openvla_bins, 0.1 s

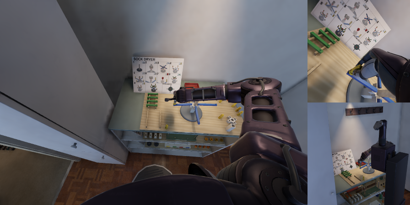R 146 -11 707, 5 57 82, 7 -82 57, 1, tips 13 30 104, 13 50 106, 5 38 52, -9 36 47, -18 35 43. Base. Camera 711, 0 -60 -80

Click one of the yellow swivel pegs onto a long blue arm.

128 129 130 128 128 128 0 128 128 128 128 128 128 128 128 128 128 128 128 128 128 128 128 128 128
